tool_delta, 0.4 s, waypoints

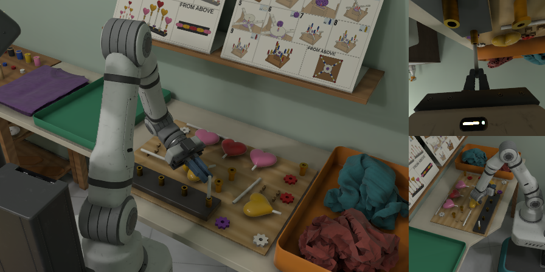R 23 774 915, 64 37 -68, 73 0 69, 8. Base. Camera 1685, 1 57 82, 100 -2 0

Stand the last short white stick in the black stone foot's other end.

R509500505499500500492
